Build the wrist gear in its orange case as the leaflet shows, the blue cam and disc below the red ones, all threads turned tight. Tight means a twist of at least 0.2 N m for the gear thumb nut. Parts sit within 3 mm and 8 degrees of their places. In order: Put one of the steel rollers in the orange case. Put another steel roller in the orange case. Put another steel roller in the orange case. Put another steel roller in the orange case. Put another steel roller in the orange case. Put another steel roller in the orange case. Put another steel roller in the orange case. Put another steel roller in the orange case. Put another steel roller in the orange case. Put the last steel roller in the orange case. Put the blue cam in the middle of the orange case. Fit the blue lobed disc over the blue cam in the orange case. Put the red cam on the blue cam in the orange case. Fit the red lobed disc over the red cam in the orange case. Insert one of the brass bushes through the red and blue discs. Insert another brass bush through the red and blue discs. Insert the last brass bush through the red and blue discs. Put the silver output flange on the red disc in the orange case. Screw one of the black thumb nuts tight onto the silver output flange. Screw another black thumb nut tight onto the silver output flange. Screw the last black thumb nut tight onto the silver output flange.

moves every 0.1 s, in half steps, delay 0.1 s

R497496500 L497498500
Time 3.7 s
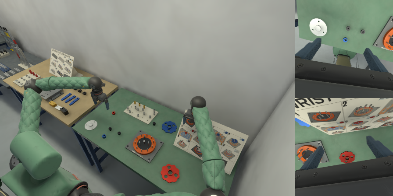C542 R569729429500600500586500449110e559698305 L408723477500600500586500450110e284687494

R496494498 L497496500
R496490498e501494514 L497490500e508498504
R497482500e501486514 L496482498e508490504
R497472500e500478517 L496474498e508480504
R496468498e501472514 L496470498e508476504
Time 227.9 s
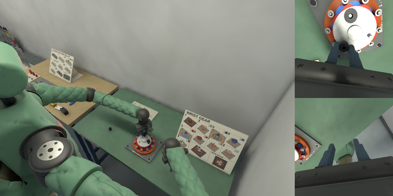C542 R525747371500600500541500409047e533642254 L486767444501600500407501462025e376717506

L496498499502614501500
L496498499500616500500
L496498499500618500500e532440527
L496498499500616500500
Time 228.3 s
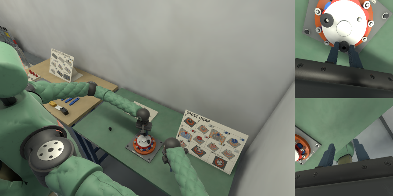C542 R525747371500600500541500409047e533642254 L487767444500600499409501541025e380707512

L496498499500616500500
L496498499500614500500
L496498499502616501500
L496498499502618501500
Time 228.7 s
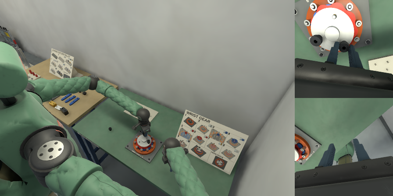C542 R525747371500600500541500409047e533642254 L487767444500600499468501595025e384696517

L496498499500616500500
L496498499500614500500e531448509
L496498499500614500500
L496498499500616500500
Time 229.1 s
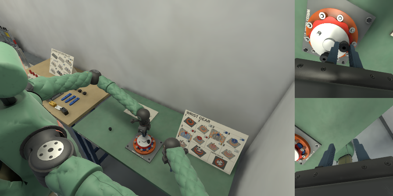C542 R525747371500600500541500409047e533642254 L487767443500600499549500587025e389686520

L496498499500614500500
L496498499500614500500
L494498501500616500500
L494498501500616500500
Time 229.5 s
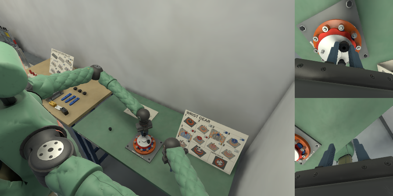C542 R525747371500600500541500409047e533642254 L487767443500600499597500522025e394676521

L494498501501612498500e531458496
L494498501501614498500
L494498501500616500500
L494498501500612500500
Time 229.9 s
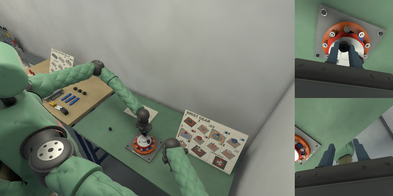C542 R525747371500600500541500409047e533642254 L486767443500600500583499444025e398666522

L494498501500616500500
L494498501502614501500
L494498501502614501500
L494498501500606500510
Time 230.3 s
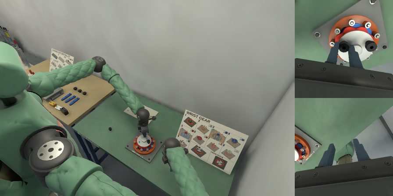C542 R525747371500600500541500409047e533642254 L486767443500600500514500401025e402659522

L494498501500574500509
L496496502500536500500
hold
hold
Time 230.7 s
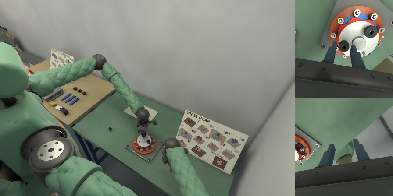C542 R525747371500600500541500409047e533643254 L486767444500600499469499405034e404654521

hold
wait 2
L498498499501458498500e504512495
L498498499501414498500
L497498500500394500500
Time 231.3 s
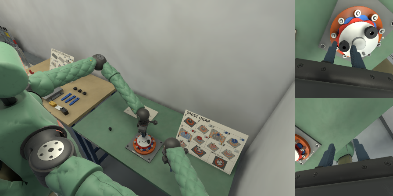C542 R525747371500600500541500409047e533642254 L486767444500600500479500402034e404655521

L497498500500392500500
L498498499500394500500
L498498499500392500500
L498498499500392500500
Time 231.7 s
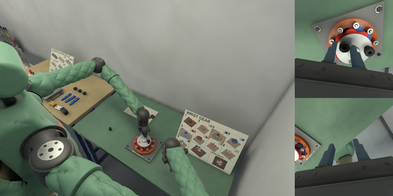C542 R525747371500600500541500409047e533642254 L486767444500600500552500415034e400662522

L497498500500394500500e491536495
L497498500500394500500
L498498499501392498500
L496498499500392500500
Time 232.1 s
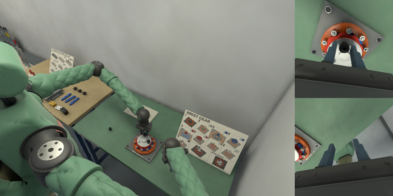C542 R525747371500600500541500409047e533642254 L487767444500600500597500476034e397669522

L497496500500394500500
L497498500500392500500
L497498500501392498500
L497498500501396498500
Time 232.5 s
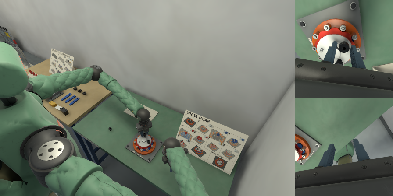C542 R525747371500600500541500409047e533642254 L486767443500600499585501552034e392678521

L496498499500394500500e491542485
L497498498500394500500
L498498499500392500500
L498498499500394500500
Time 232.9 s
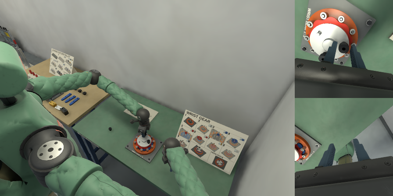C542 R525747371500600500541500409047e533642254 L486767444500600499525501597034e388687520

L497498500502394501500
L497498500503392500500
L497498500501392498500
L497496500501394498500
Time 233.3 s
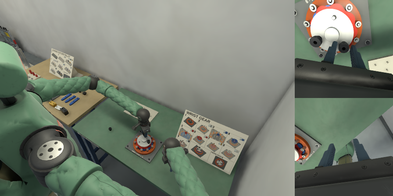C542 R525747371500600500541500409047e533642254 L486767444500600500449500586034e384697516

L496498499500392500500e491546475
L497498498500394500500
L498498499500396500500
L497498500500396500500
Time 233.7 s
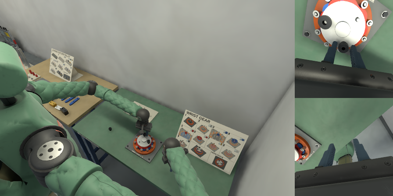C542 R525747371500600500541500409047e533643254 L486767444500600499403500526034e380707512

L497498500500400500466
L497498500500430500500
L497498500502464501500
L496498499
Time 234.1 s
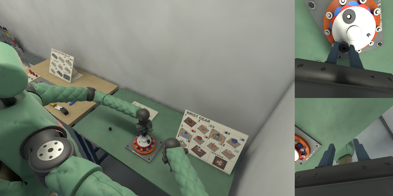C542 R525747371500600500541500409047e533643254 L487767444500600499408500461025e376717506

L496498499500498500500
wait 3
L496498499500500500500
hold
hold
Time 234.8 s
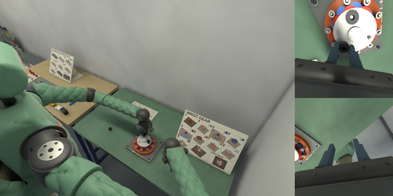C542 R525747371500600500541500409047e533643254 L487767444500600500410500456025e376718505

L496498499500544500500
L496498499500586500500
L496498499500604500500
L496498499500610500500
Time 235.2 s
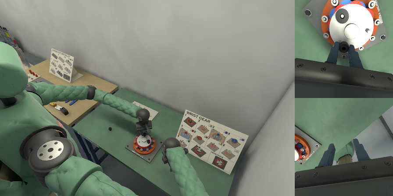C542 R525747371500600500541500409047e533643254 L487767444500600500400500492025e378714508

L496498499500610500500e530442526
L496498499500608500500
L496498499501610498500
L496498499501608498500
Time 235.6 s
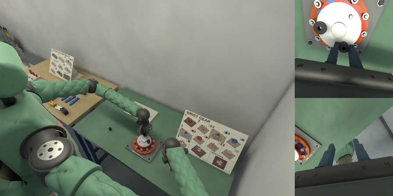C542 R525747371500600500541500409047e533642254 L487767444500600499424500565025e382702514

L496498499500608500500
L496498499500610500500
L496498499500608500500
L496498499500606500500
